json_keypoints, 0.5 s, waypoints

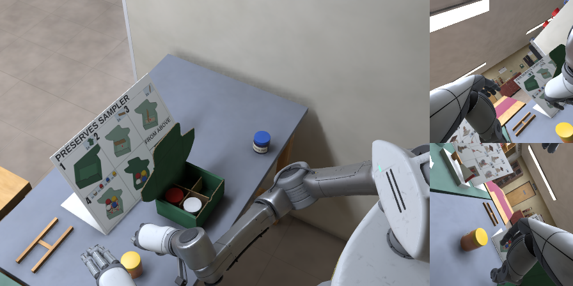R 605 119 115, 36 -28 -89, 87 44 22, 35, tips 13 15 134, 17 86 135, 7 47 80, -11 43 71. L 551 287 257, 63 -11 -77, -75 13 -64, 104, tips 8 16 130, 25 -119 131, 6 -119 132, -11 -120 128. Base. Camera 15 552 1354, 42 -50 -76, -76 -64 0
{"right": {"points": [561.0, 152.8, 221.1, 580.8, 106.7, 108.6, 628.7, 131.0, 120.6], "thumb": [12.8, 15.2, 133.9], "index": [16.6, 85.8, 135.2], "middle": [6.9, 47.0, 79.9], "ring": [-11.2, 43.2, 71.4]}, "left": {"points": [475.5, 300.5, 348.6, 504.9, 295.3, 216.9, 598.1, 278.6, 296.5], "thumb": [8.0, 16.1, 130.0], "index": [25.2, -118.8, 131.1], "middle": [6.3, -118.7, 131.9], "ring": [-11.2, -119.7, 127.6]}, "base": [0.0, 0.0, 0.000]}

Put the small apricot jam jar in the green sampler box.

{"right": {"points": [575.7, 230.1, 197.4, 614.6, 154.6, 108.3, 653.0, 193.7, 108.8], "thumb": [12.6, 15.3, 133.9], "index": [16.5, 85.2, 135.3], "ring": [-11.2, 43.0, 70.7]}, "left": {"points": [475.7, 300.5, 348.3, 505.0, 295.2, 216.6, 598.3, 278.6, 296.2], "thumb": [7.9, 15.3, 130.1], "index": [25.2, -119.5, 131.4]}, "base": [0.2, -0.2, 0.000]}
